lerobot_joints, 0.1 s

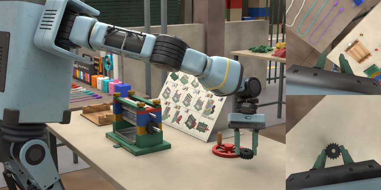R joints 77 69 -92 53 -99 78 123, 347 -710 54, -30 -22 -93, -70 71 6, 43. L joints 121 69 -98 113 100 -96 -121, 400 361 319, 0 0 -100, 26 -96 0, 38. Torso joints 500. Base. Camera -761 -1410 544, 67 71 -23, 73 -69 -2
{"right_j1.pos": 76.5, "right_j2.pos": 68.6, "right_j3.pos": -92.4, "right_j4.pos": 52.7, "right_j5.pos": -99.1, "right_j6.pos": 77.9, "right_j7.pos": 123.1, "right_grip.pos": 39, "left_j1.pos": 121.0, "left_j2.pos": 68.8, "left_j3.pos": -98.1, "left_j4.pos": 112.6, "left_j5.pos": 100.4, "left_j6.pos": -96.3, "left_j7.pos": -120.8, "left_grip.pos": 34, "t1.pos": 500.3, "forward.pos": 0.0, "left.pos": 0.0, "turn_left.pos": 0.0}

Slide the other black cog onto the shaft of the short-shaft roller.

{"right_j1.pos": 77.2, "right_j2.pos": 75.2, "right_j3.pos": -89.3, "right_j4.pos": 60.9, "right_j5.pos": -92.7, "right_j6.pos": 79.0, "right_j7.pos": 120.1, "right_grip.pos": 30, "left_j1.pos": 120.9, "left_j2.pos": 68.8, "left_j3.pos": -98.1, "left_j4.pos": 112.6, "left_j5.pos": 100.4, "left_j6.pos": -96.3, "left_j7.pos": -120.8, "left_grip.pos": 35, "t1.pos": 500.3, "forward.pos": -0.1, "left.pos": 0.0, "turn_left.pos": 0.0}
